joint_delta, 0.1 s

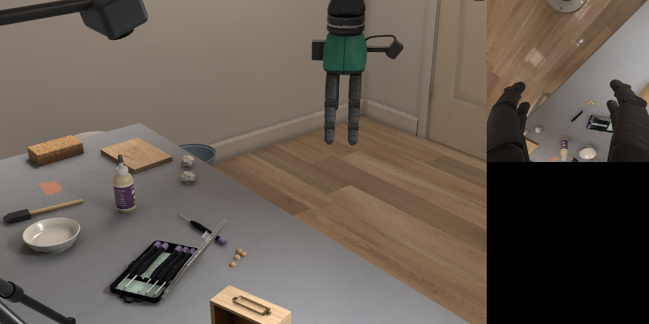R joints 0 90 64 0 -90 -90, 683 -5 215, 0 0 -100, 0 100 0, 126, tips 18 -74 147, 18 74 147, -18 74 147, -18 -74 147. Torso joints 881. Camera 656 1079 640, 16 -89 -42, -99 -17 -3

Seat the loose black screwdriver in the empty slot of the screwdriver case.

T472
